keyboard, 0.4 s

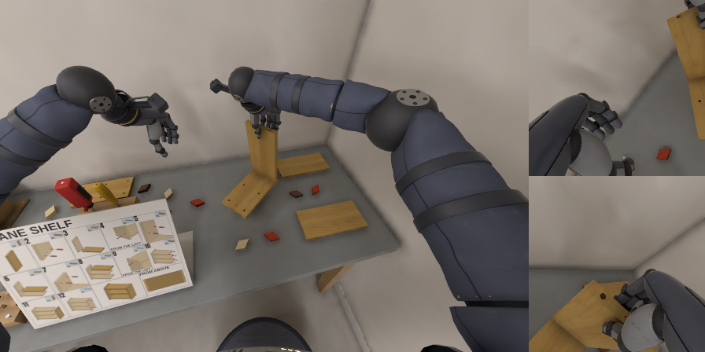R -8 367 539, 1 100 0, 46 0 89, 9, tips 18 33 124, 21 58 125, 5 56 124, -12 54 120, -27 52 108. L -267 329 420, 0 100 0, -10 0 -100, 42, tips 15 -18 124, 21 -75 125, 4 -75 125, -13 -75 122, -28 -77 109. Base. Head 0 47. Camera 671, 0 73 68, 100 0 0

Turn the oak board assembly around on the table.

R> a33 w3 q25 x9 thumb -1 0 1 L> x1
